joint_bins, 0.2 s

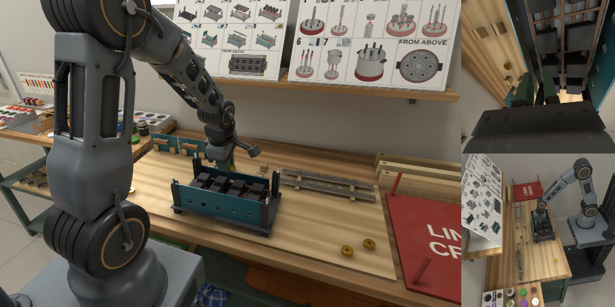R joints 8 12 127 4 28 79, 452 -49 144, 24 0 -97, -97 1 -24, 19. Torso joints 534. Base. Camera -120 -298 560, 79 32 -52, 36 -93 -3

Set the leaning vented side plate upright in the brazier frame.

126 136 122 132 118 126 51 128 128 128 128
